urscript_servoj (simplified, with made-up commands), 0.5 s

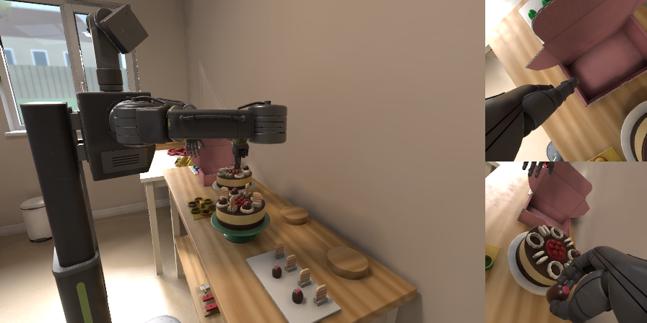R joints 90 39 -97 115 70 -51 30, 477 -25 207, -1 -1 -100, 61 79 -1, 21, tips 13 22 105, 20 56 106, 6 55 105, -8 35 48, -18 34 44. L joints 112 72 -119 107 101 -77 117, 455 306 211, -6 -70 -71, -7 -70 71, 11, tips 58 -74 73, 25 -94 100, 5 -101 106, -16 -95 100, -35 -81 87. Torso joints 809. Base. Camera -48 -823 486, 55 79 -27, 82 -57 0
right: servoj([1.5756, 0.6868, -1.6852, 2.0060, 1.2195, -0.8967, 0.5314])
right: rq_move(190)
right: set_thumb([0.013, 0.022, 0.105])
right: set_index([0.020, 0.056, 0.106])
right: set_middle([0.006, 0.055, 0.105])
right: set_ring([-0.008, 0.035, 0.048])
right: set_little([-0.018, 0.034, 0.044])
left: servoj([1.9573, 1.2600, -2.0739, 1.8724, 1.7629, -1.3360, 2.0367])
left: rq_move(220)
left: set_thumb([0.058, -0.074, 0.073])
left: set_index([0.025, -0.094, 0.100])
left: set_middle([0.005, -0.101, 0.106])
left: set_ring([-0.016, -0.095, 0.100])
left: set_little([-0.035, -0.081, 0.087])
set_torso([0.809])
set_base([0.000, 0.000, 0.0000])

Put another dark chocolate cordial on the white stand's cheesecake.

right: servoj([1.5412, 0.2240, -1.6637, 1.5369, 1.2342, -0.8919, 0.5269])
right: rq_move(237)
right: set_thumb([0.013, 0.031, 0.103])
right: set_index([0.019, 0.051, 0.105])
right: set_middle([0.005, 0.052, 0.104])
right: set_ring([-0.008, 0.034, 0.049])
left: servoj([1.9578, 1.2613, -2.0735, 1.8732, 1.7639, -1.3365, 2.0360])
left: rq_move(221)
left: set_middle([0.005, -0.100, 0.106])
left: set_ring([-0.016, -0.094, 0.101])
